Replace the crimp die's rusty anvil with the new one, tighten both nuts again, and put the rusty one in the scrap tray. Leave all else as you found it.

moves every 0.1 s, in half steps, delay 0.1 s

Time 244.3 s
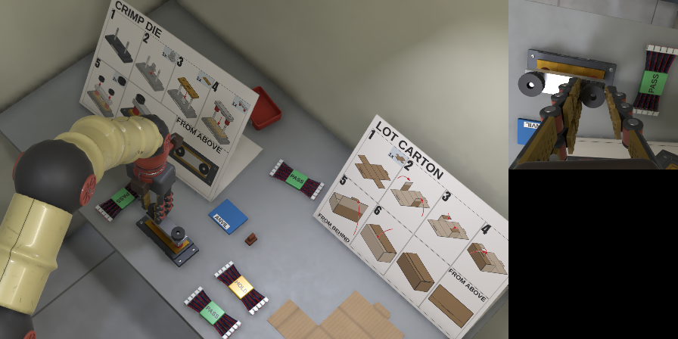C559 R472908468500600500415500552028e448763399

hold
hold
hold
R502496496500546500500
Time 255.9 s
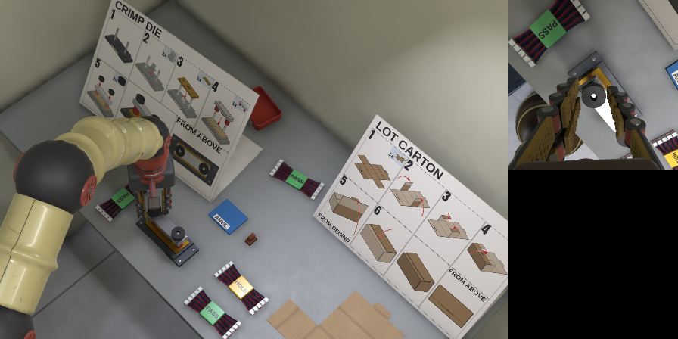C559 R472909468500600500596500529034e448764399

R500496498502384500500
R500496498500384500500
R500496498500384500500
R500498498500384500500
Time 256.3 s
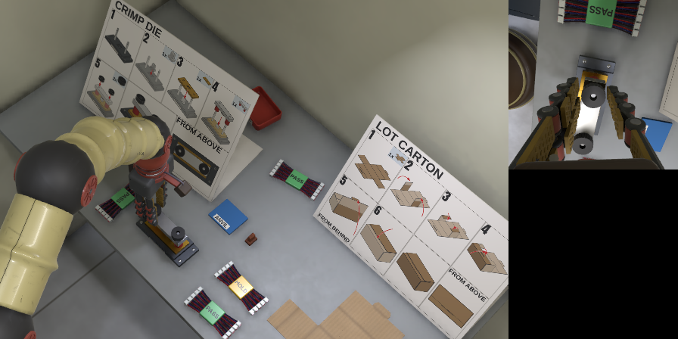C559 R472908468500600500543500591034e448764399

R500498498502384500500
R500496498502384500500
R500496498502384500481
R500496498500384500500
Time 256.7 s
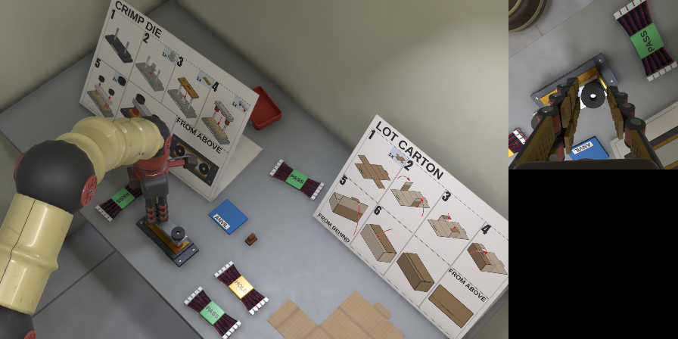C559 R472908468500600500461500592034e448764399

R500498496500392500500
R500496498500430500500
hold
hold
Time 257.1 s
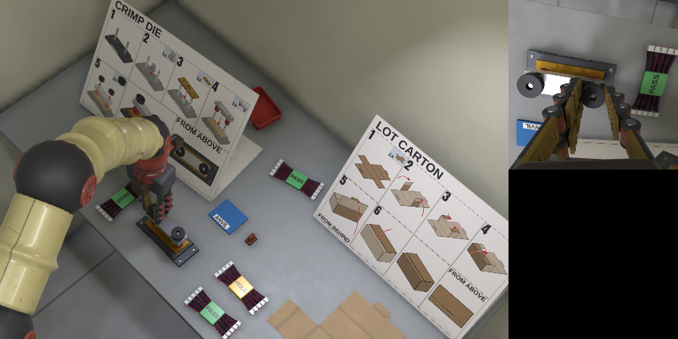C559 R472909468500600500415500552027e448764399

hold
hold
hold
R500496498500546500500
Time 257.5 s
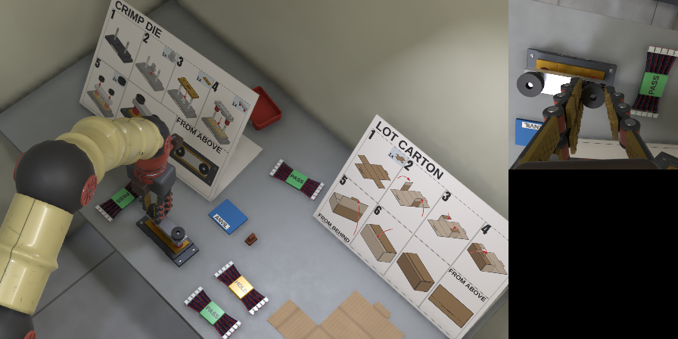C559 R472909468500600500415500552026e448764399

R500496498500592500500
R500496498500614500500
R500496498500616500500
R500496498500616500500
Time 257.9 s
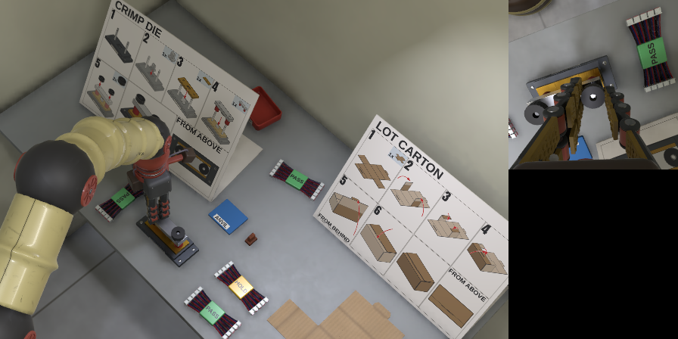C559 R472909468500600500462500592026e448764399

R500496498500616500500
R500496498500616500500
R500496498500616500500
R500496498500616500500
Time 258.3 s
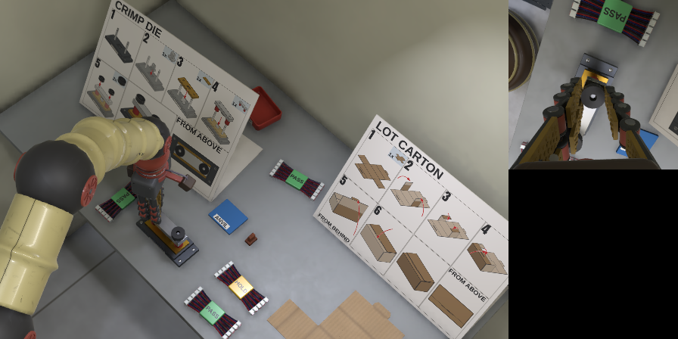C559 R472909468500600500543500590026e448763399

R500496498498616500500
R500496498498616500500
R500496498500616500500
R500496498500616500500
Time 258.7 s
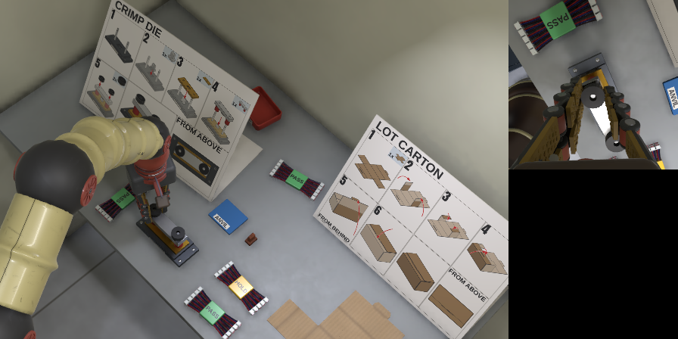C559 R472909468500600500596500529026e448764399

R500496498500616500500
R500496498500616500500
R500496498500616500500
R500496498500616500500
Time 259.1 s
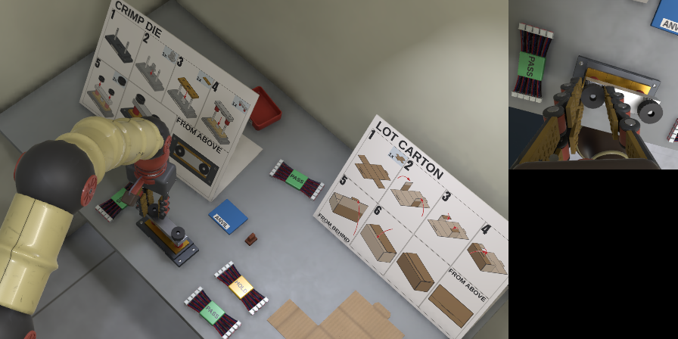C559 R472909468500600500586500448026e448764399

R500496498500618500500
R500496498500618500500
R500496498500616500500
R500496498500616500500
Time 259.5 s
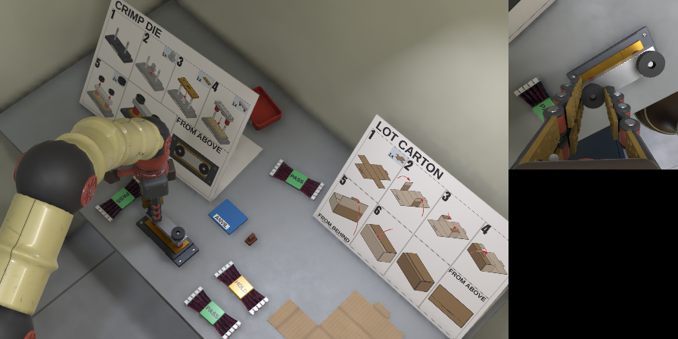C559 R472909468500600500518500402026e448764399

R500496498500616500500
R500496498500616500500
R500496498500616500500
R500496498500616500500
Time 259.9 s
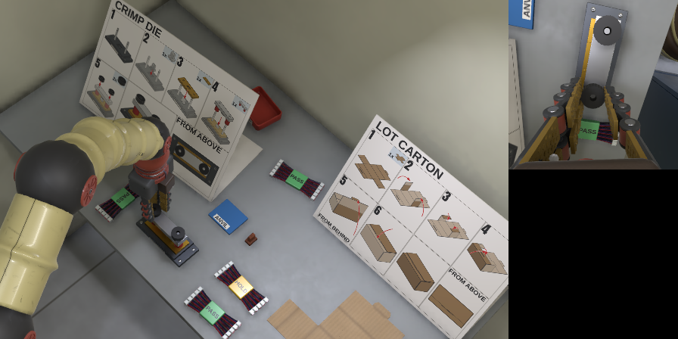C559 R472909468500600500439500420026e448764399

R500496498500616500510
R500496498500616500509
R500496498500608500500
R500496498500570500500
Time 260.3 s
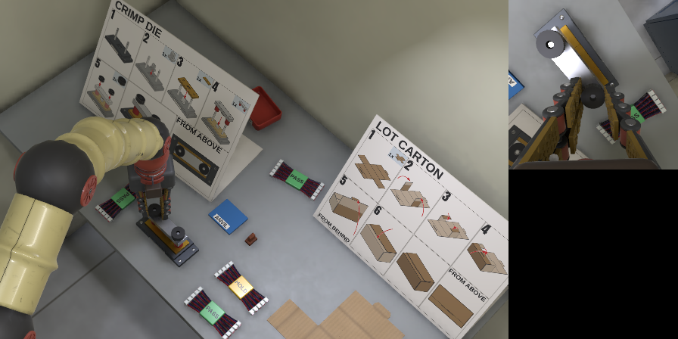C559 R472909468500600500400500491029e448764399

R500496496500520500500
R500498498500458500500
R500498498500410500500
R500498498500388500500
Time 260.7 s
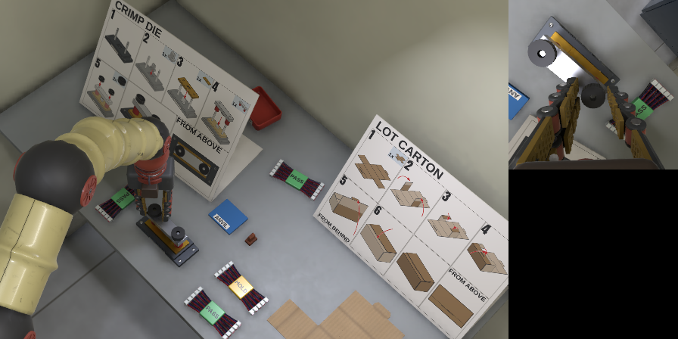C559 R472909468500600500400500491035e448763399

R500496498500384500500
R500496496500384500500
R500496498500384500500
R500498498500384500500
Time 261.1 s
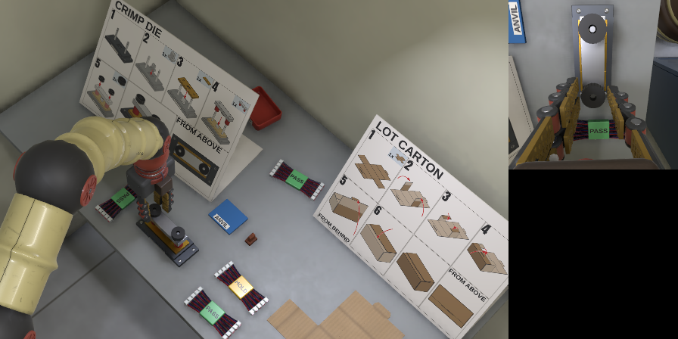C559 R472909468500600500440500420035e448764399

R502496498500384502500
R502496496500384502500
R502496498500384500500
R500498498500384500500
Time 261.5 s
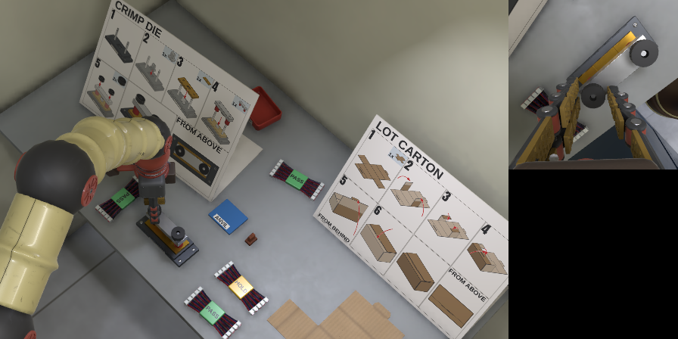C559 R472909468500600500519500402035e448764399

R500498498500384500500
R500498498502384500500
R500496498502384500500
R500496496500384500500
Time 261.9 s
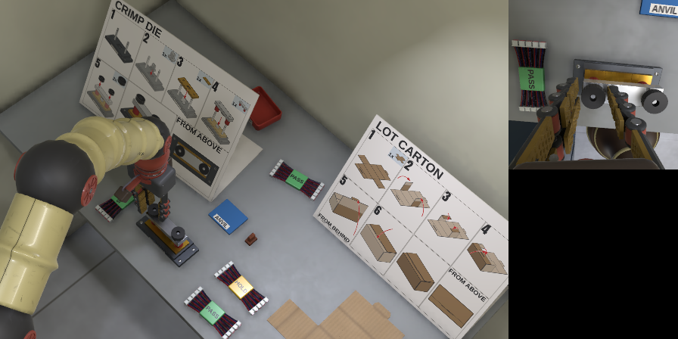C559 R472909468500600500586500448035e448764399

R500496496500384500500
R500498498500384500500
R500496498500384500500
R500496498500384500500
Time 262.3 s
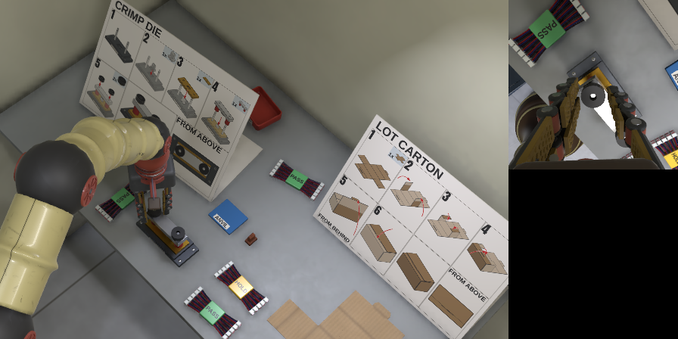C559 R472909468500600500596500529035e448764399

R500496498500384500500
R500498498500384500500
R500498498502384500500
R500496498502384500500
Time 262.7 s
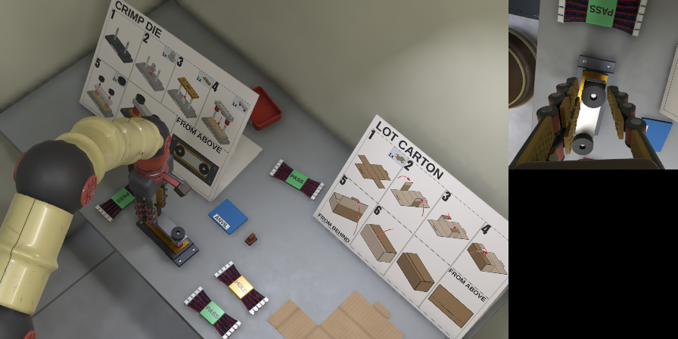C559 R472909468500600500542500591035e448764399

R500496498500384500500
R500496498500384500500
R500498498500384500481
R500496498500384500500
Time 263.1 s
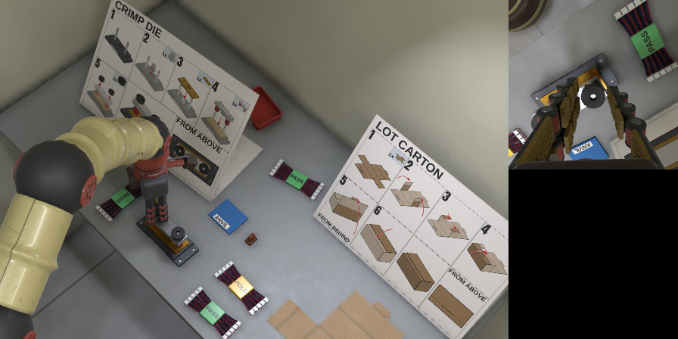C559 R472909468500600500461500592035e448764399

R500496498500392500500
R500496498500432502500
R500498498500474502500
hold
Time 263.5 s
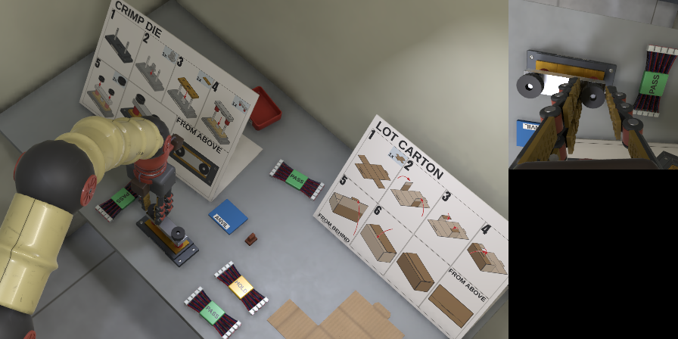C559 R472909468500600500415500553028e448764399

hold
hold
hold
R502498498500542500500
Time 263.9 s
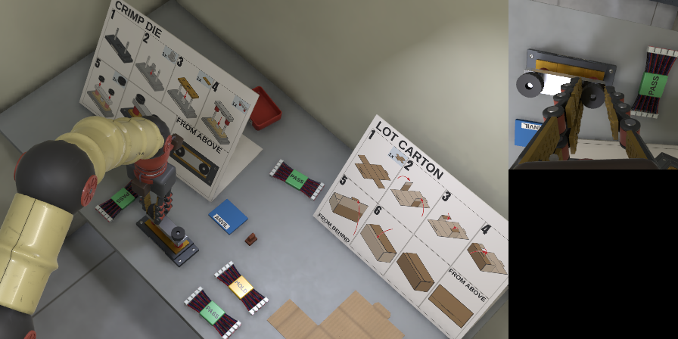C559 R472909468500600500415500552026e448764399

R502498498500586498500
R502498498500608498500
R502498498500610498500
R502498496500608500500
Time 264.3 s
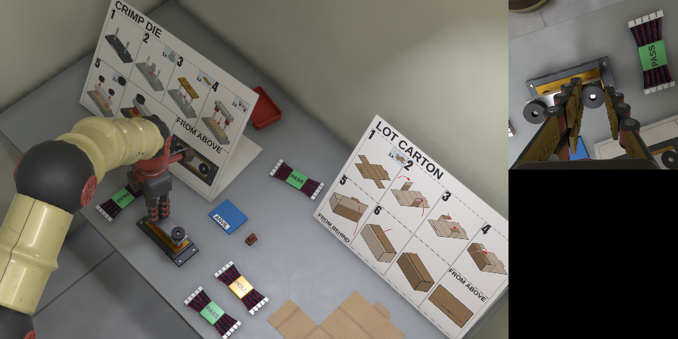C559 R472909468500600500458500591026e448764399

R502498496500608500500
R502498496500608500500
R500498496500608500500
R500498496498608500500
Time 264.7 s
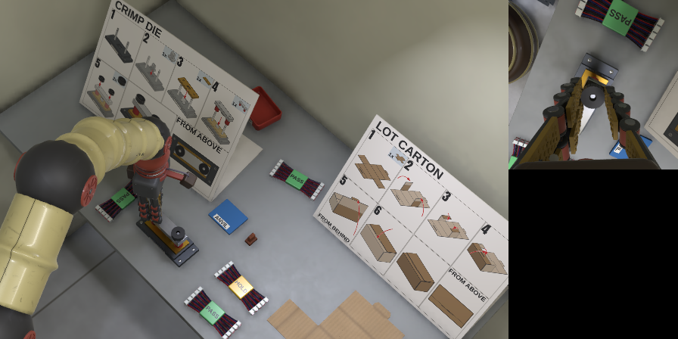C559 R472909468500600501534500594026e448764399

R500496496498608500500
R500496496498608500500
R500496496498608500500
R500496496498610500500
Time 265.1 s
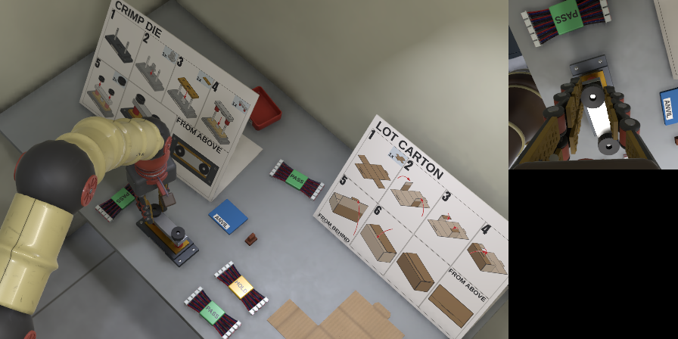C559 R472909468500600501590500543026e448764399

R500496496498610500500
R500496496498608500500
R500496496500608500500
R500496496500608500500
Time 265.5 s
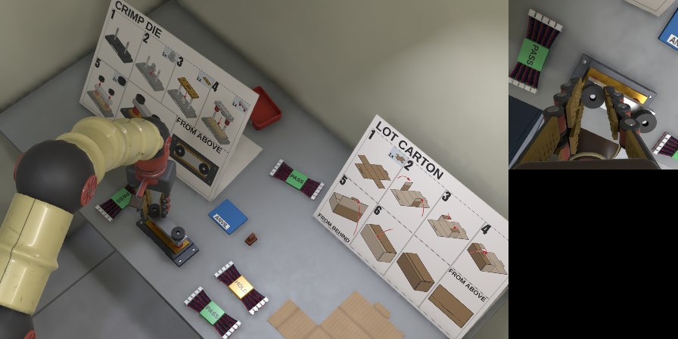C559 R473909468500600500594500466026e448763399

R500496498500608500500
R500496498500608500500
R500496498500610500500
R500496498500610500500
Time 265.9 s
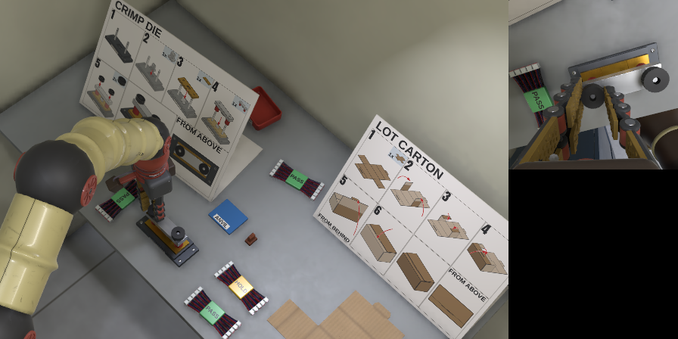C559 R473909468500600500543500410026e448764399

R500496498500610500500
R500496498500610500500
R500496498500602500500
R500496498500568502500
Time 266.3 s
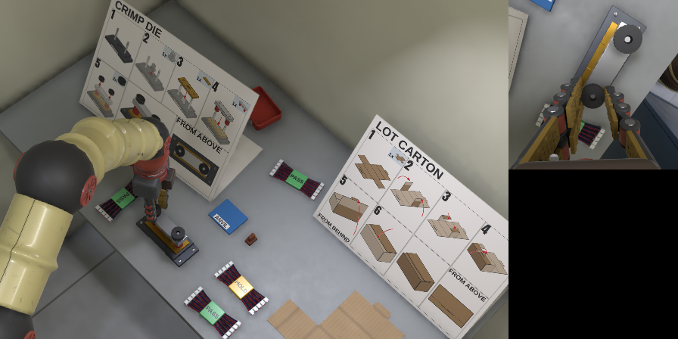C559 R472909468500600500468501405026e448764399

hold
R502496498500508500500
hold
hold
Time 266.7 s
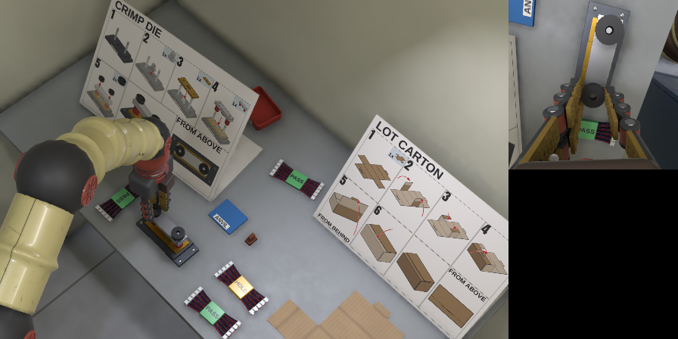C559 R472909468500600500450500413026e448764399

R502496496500502500516
hold
hold
hold
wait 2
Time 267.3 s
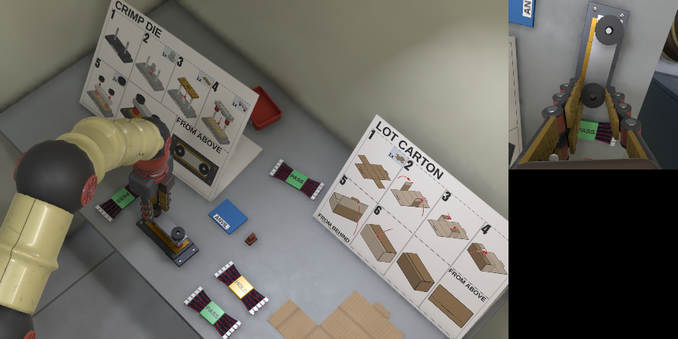C559 R472909468500600500450500413030e448764399

hold
hold
hold
R500496498
hold
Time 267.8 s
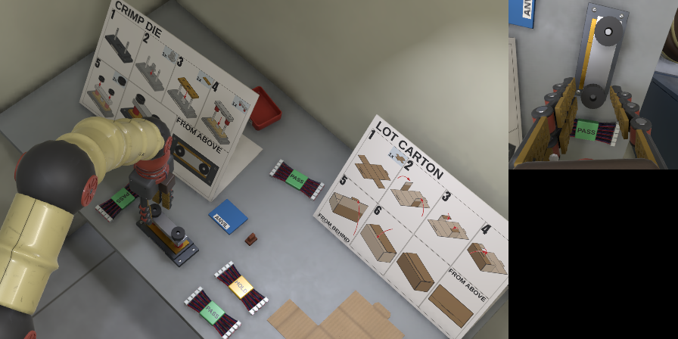C559 R472909468500600500450500414042e448764399

hold
R500488498
R500480498
R500472498500490500500
R502470494500476500493
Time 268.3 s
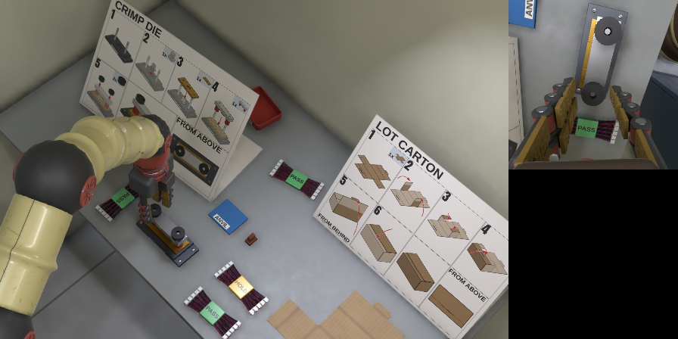C559 R472907468500600500450500413042e448763398

R505470490500454500500
R505476482500438500486
R508484477500430500500
R508486475500428500479
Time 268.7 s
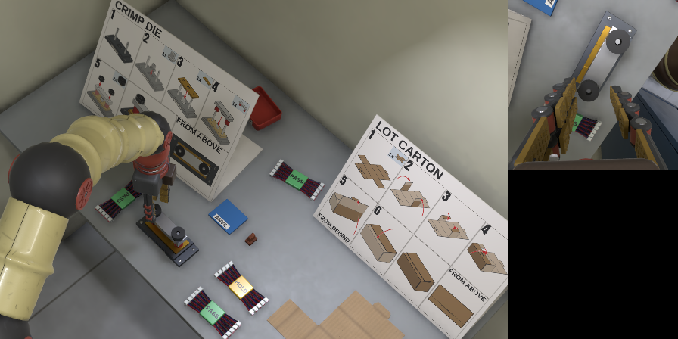C559 R473902466500600500483500401042e447759395

R508488475500428500500
R508490475500428500485
R508490475500428500500
R508490475500430500500
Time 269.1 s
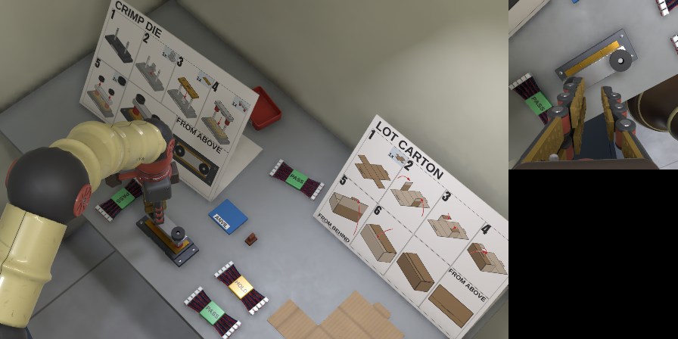C559 R475900461500600500535500406020e448756392

R508492477500438500500
R507494480500450500500
R505496488500470500500
R500496494
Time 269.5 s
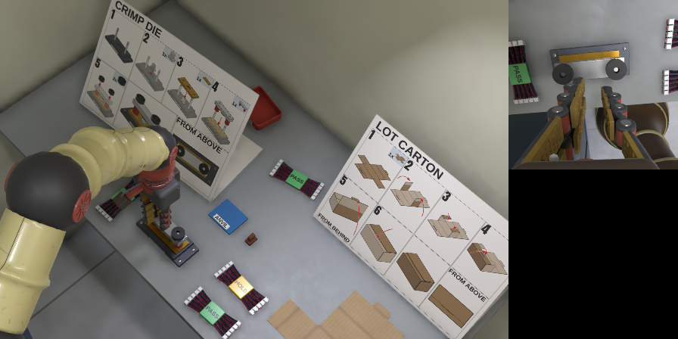C559 R476899457500600501569501428020e448755389

hold
hold
hold
B504493500
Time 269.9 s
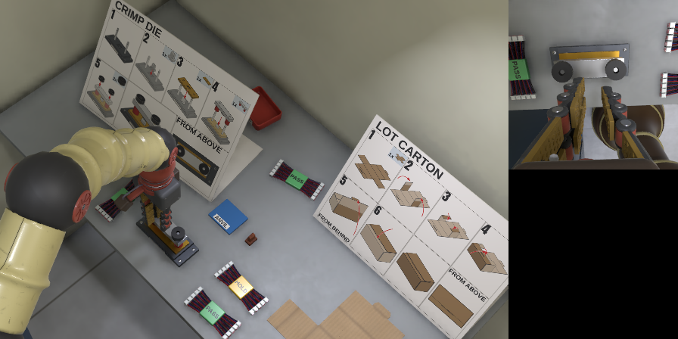C559 R476899457500600501571500429020e448754388

B510482500
B517469500
B523459500
B528451500
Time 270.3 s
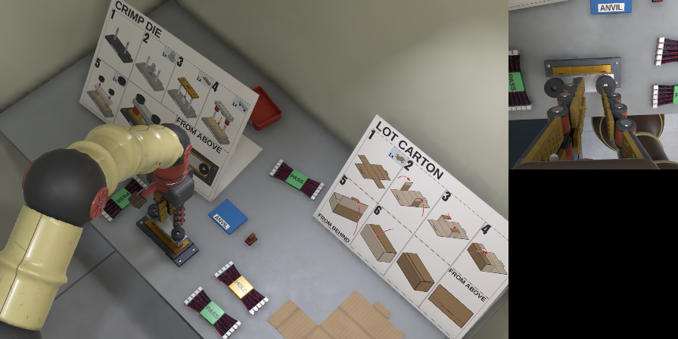C559 R486899459500600501571500429020e456755391

B530446499
B530446499
B528449500
B525455500
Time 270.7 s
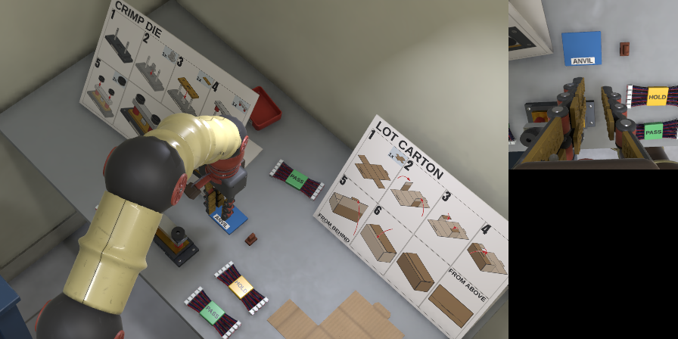C559 R511899465500600500571500429020e479754396

B520464500
B513476499
B506489500
hold
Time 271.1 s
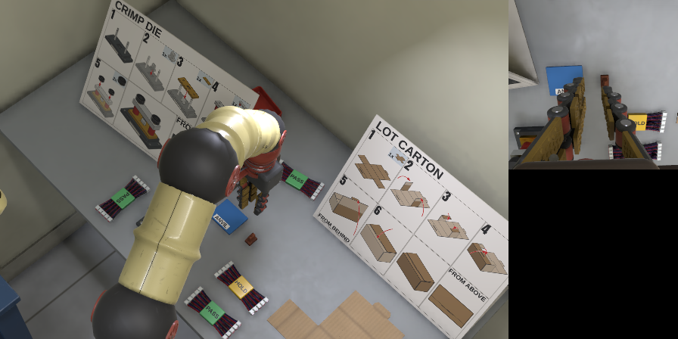C559 R526899468499600500570501429020e496754400

hold
hold
hold
R502506496
